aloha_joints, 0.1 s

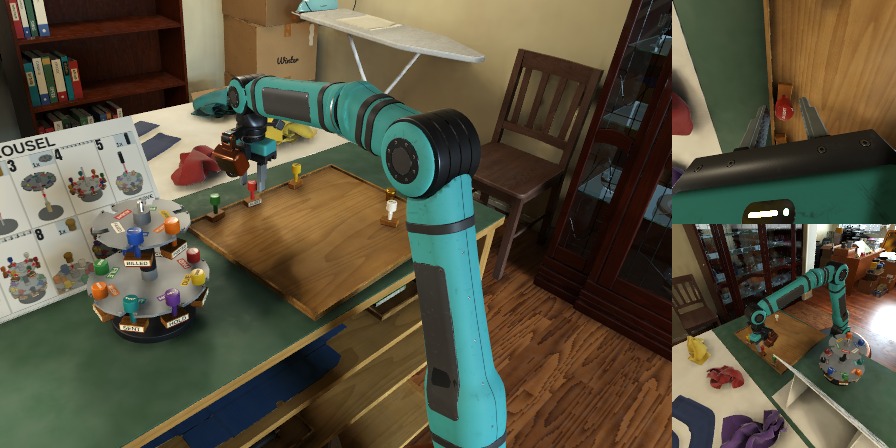R joints 4 17 86 0 77 -114, 828 -47 887, 0 0 -100, -94 -35 0, 42. Camera -179 600 1523, 62 -58 -53, -65 -76 7
[0.062, 0.303, 1.493, 0.000, 1.343, -1.993, 0.38]

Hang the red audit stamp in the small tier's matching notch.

[0.062, 0.304, 1.492, 0.000, 1.345, -1.994, 0.02]
